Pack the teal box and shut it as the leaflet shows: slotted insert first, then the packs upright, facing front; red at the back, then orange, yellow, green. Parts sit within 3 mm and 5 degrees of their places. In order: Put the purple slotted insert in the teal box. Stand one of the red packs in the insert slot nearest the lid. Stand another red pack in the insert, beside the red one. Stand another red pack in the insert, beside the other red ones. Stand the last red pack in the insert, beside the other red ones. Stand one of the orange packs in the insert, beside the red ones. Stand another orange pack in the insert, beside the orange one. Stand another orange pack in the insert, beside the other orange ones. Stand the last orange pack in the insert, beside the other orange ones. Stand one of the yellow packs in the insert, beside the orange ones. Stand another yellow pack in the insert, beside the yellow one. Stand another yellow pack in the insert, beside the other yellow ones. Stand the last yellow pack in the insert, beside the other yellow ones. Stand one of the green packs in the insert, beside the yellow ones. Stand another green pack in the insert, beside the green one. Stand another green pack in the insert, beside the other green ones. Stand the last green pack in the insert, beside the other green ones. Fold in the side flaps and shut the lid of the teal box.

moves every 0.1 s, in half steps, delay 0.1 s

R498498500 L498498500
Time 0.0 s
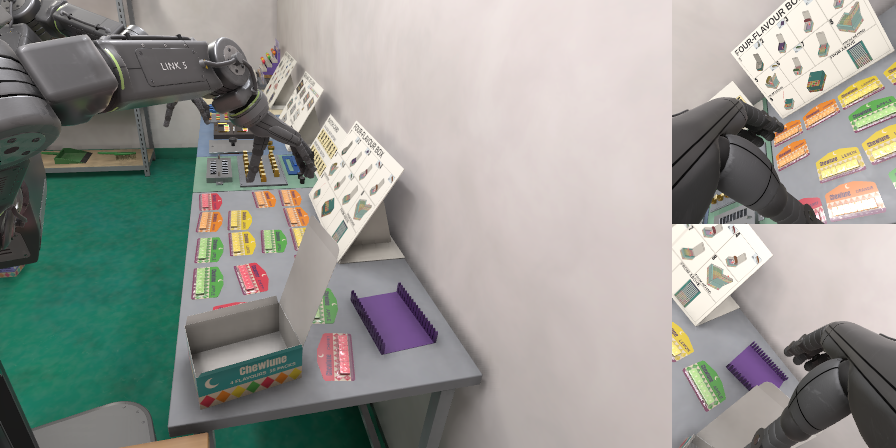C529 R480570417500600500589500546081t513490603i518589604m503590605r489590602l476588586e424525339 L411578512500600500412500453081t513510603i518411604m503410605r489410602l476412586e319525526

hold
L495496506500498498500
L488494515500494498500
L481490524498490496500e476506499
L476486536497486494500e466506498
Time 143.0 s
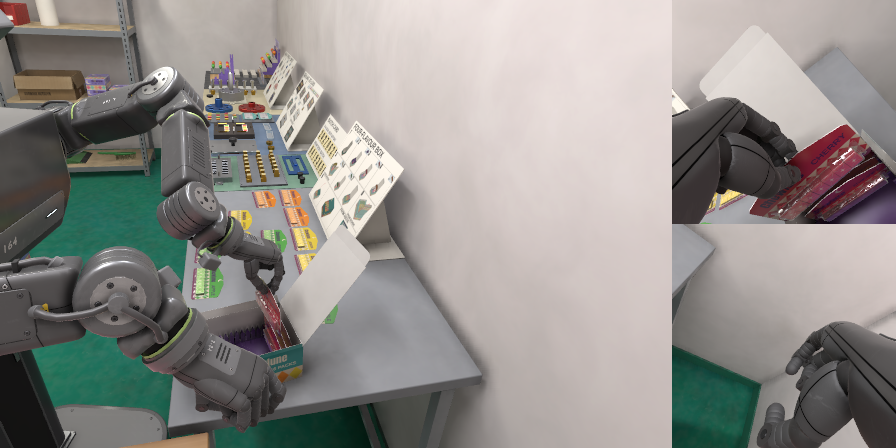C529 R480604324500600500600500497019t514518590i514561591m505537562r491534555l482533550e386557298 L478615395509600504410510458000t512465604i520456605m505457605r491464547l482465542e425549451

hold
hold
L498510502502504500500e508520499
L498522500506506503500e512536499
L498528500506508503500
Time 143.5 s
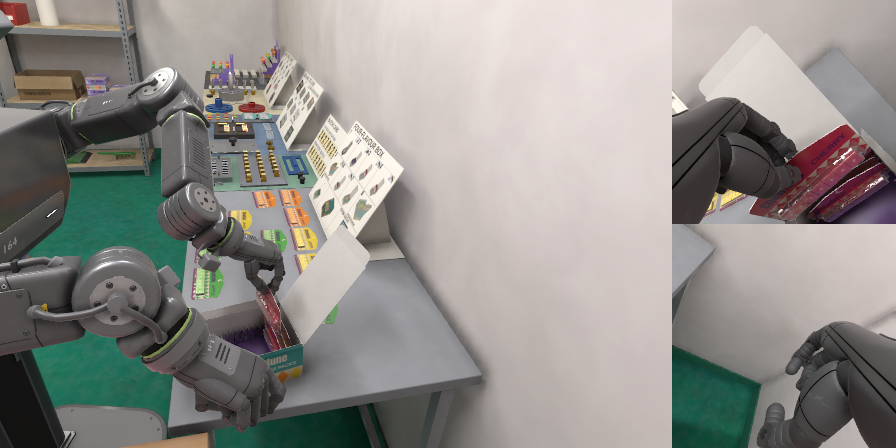C529 R480604324500600500600500497019t514518590i514561591m505537562r491534555l482533550e386557298 L478616395509600505409510459000t512465604i520456605m505457605r491464547l482465542e425550451

L498528500506508503500
L498534500e507528495
L498540500e509536495
L498544502e510542497
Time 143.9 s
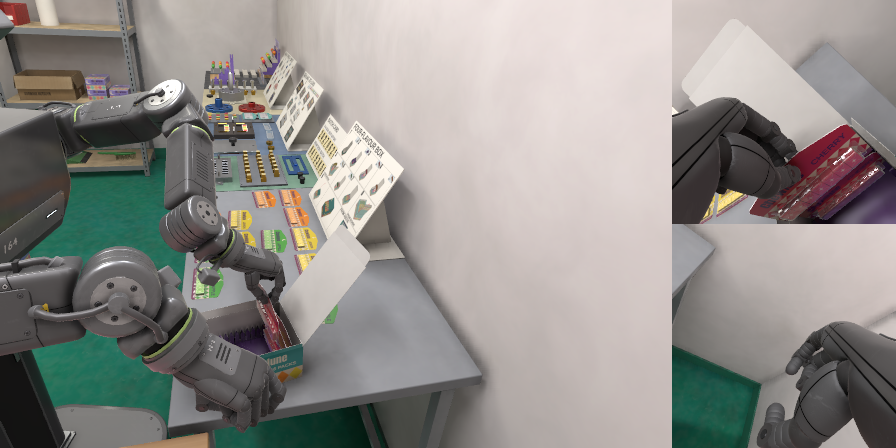C529 R480604324500600500600500497019t514518590i514561591m505537562r491534555l482533550e386557298 L478621395507599508407510464000t512465604i520456605m505457605r491464547l482465542e426555451

L498542502e508540497
L498534504e506532499
L498526504e504526496
L498514502
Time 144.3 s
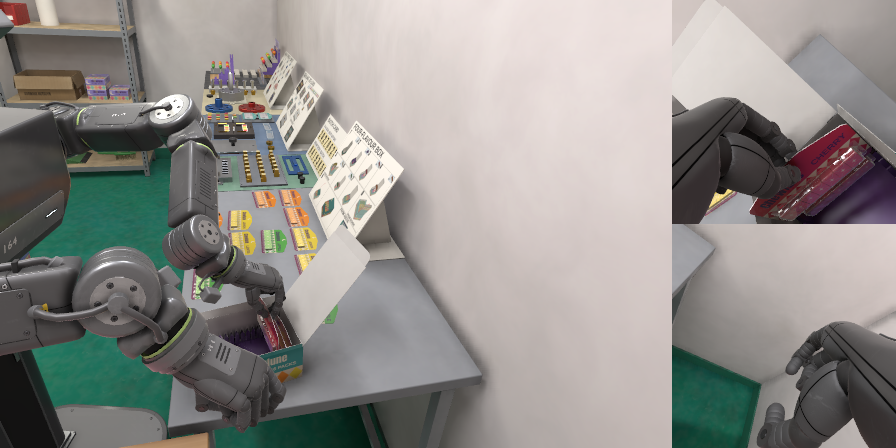C529 R480604324500600500600500497019t514518590i514561591m505537562r491534555l482533550e386557298 L478629395507599508407510464000t512465604i520456605m505457605r491464547l482465542e428562451

hold
L498500502
hold
hold
L498504504
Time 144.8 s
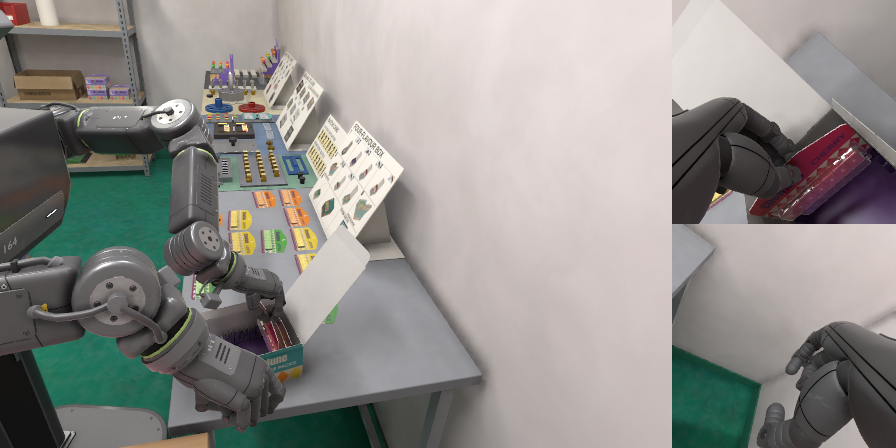C529 R480604324500600500600500497019t514518590i514561591m505537562r491534555l482533550e386557298 L478631395507599508407510464000t512465604i520456605m505457605r491464547l482465542e428564451

L498510504500498500500
L500516502
L500520502
L498520502
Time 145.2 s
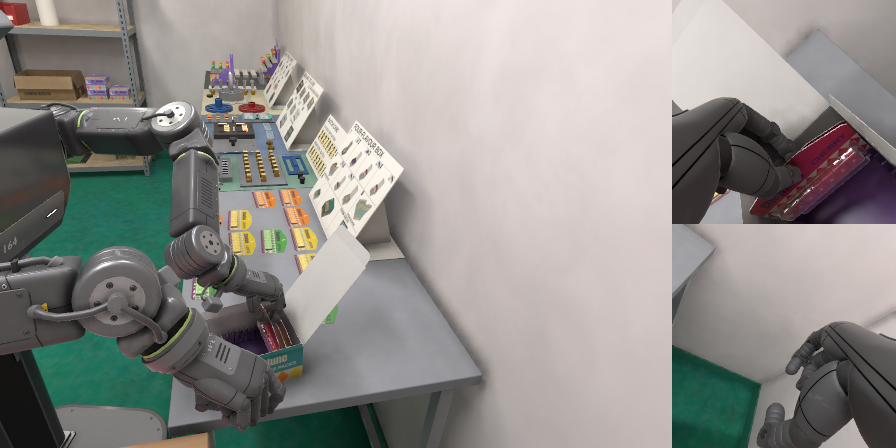C529 R480604324500600500600500497019t514518590i514561591m505537562r491534555l482533550e386557298 L478634395507599508408510463000t512465604i520456605m505457605r491464547l482465542e428565450

L498516502e502522496
L498510502
hold
hold
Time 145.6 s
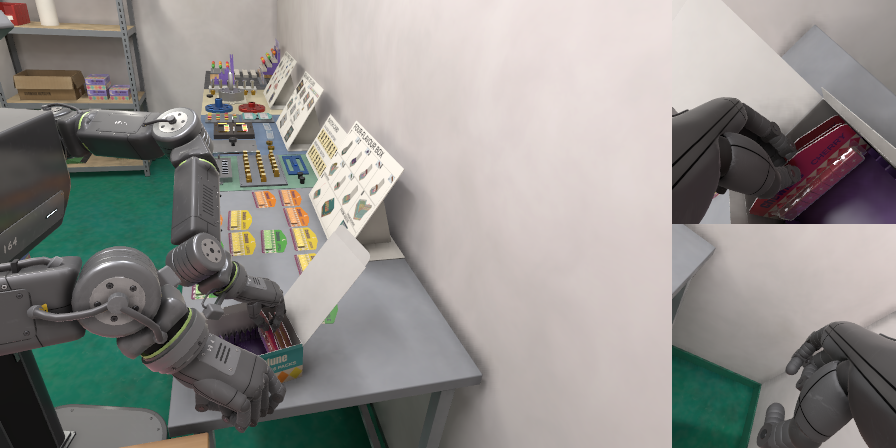C529 R480604324500600500600500497019t514518590i514561591m505537562r491534555l482533550e386558298 L478637395507599508408510463000t512465604i520456605m505457605r491464547l482465542e429568450

hold
Lt500491497i499504499m500505497
L498500504t500497499i500501499m500502499
L498502504t500501500i500499500m500499500
Lt500501500
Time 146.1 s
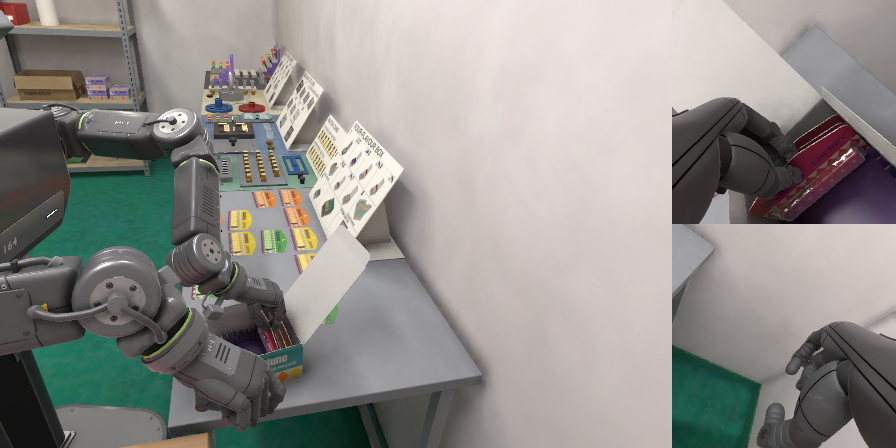C529 R480604324500600500600500497019t514518590i514561591m505537562r491534555l482533550e386558298 L478637395507599508408510463000t512466604i520455605m505456605r491464547l482465542e429568450

L498492502t500501500i500498500m500498500
L498482502t500502500i500497500m500497500
L498466504t500506500i500494500m500493500r500501501l500501501e498478500
L494456513i500494500m500493500l501502502e497462508
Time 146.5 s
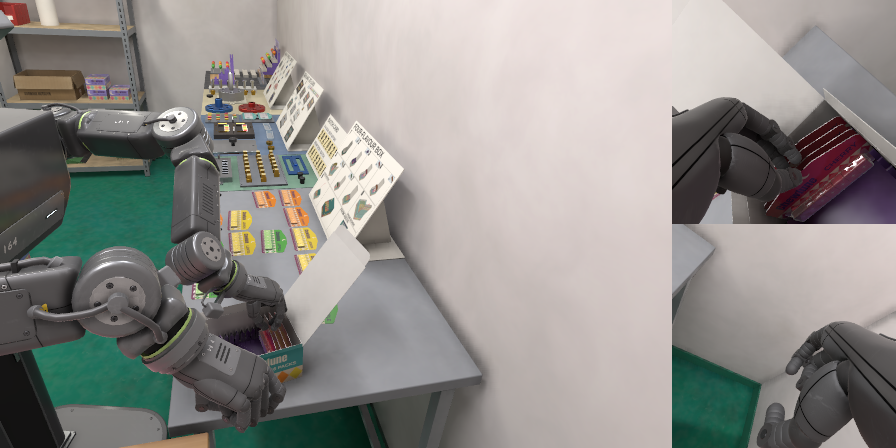C529 R480604324500600500600500497019t514518590i514561591m505537562r491534555l482533550e386557298 L478634395507599508408510463005t512470604i520452605m505452605r491464547l482465543e429566451

L487448545t500505500r500501505l500501503e500446538
L479448580r500501504l500501503e497426566
L481460615t501507500i500493500m500493500l500501505e490414585
L490472638t501512500i500488500m500488500r500501503e487426601
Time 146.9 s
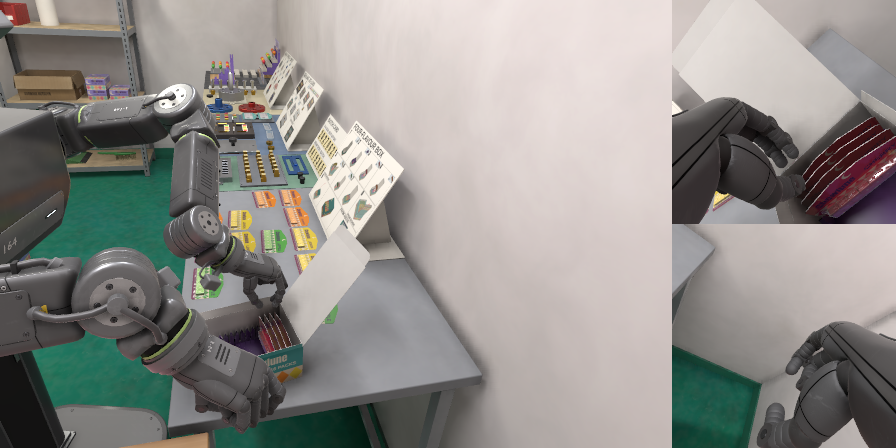C529 R480604324500600500600500497019t514518590i514561591m505537562r491534555l482533550e386557298 L476627404508599508408510463015t512474604i520447605m505447605r492466551l482467546e428558457

L506480644502500502500t500515500i500485500m500486500e486450607
L519482633
L520486605r500500502l501500501
L514492574
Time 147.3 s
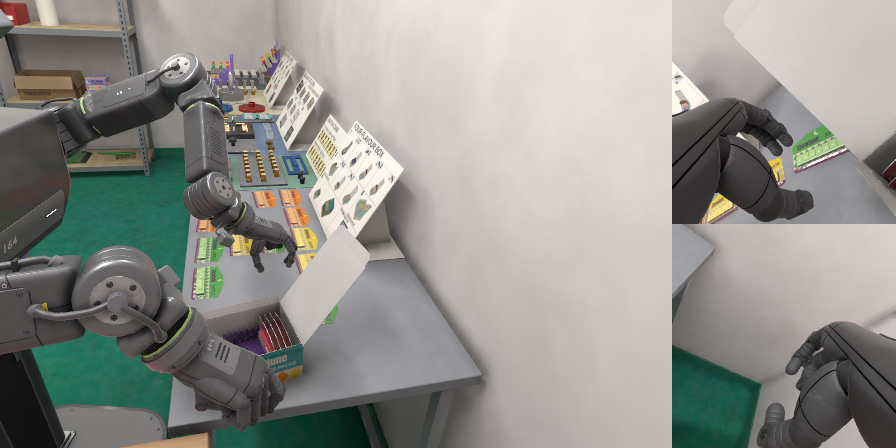C529 R480604324500600500600500497019t514518590i514561591m505537562r491534555l482533550e386557297 L478623430507599508407510463045t512489604i520432605m505432605r492467554l482468549e425546480

L505496541
L500498518
hold
hold
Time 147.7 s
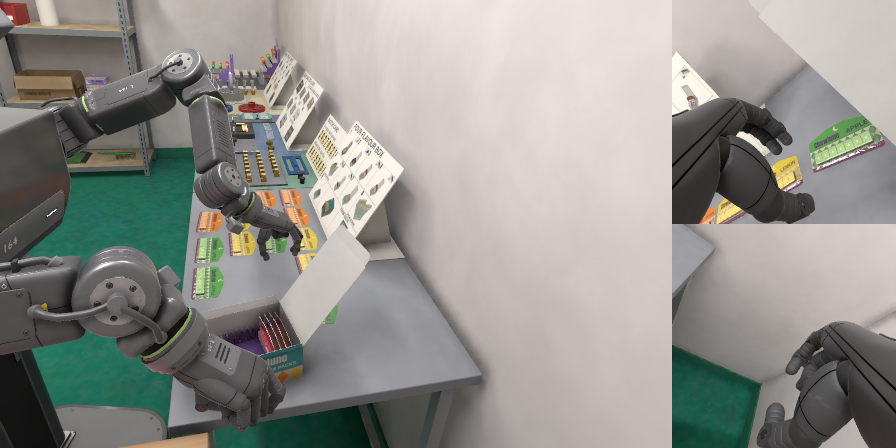C529 R480604324500600500600500497019t514518590i514561591m505537562r491534555l482533550e386557297 L479622435507599508407510463046t512490604i520431605m505432605r492467555l482468550e424546484

hold
Li500500501
Lt500502501i499497501m500504499
Lt500508501i497491501m499515491
Lt501515500i495485499m499526477
Lt501517499i495484498m500525465
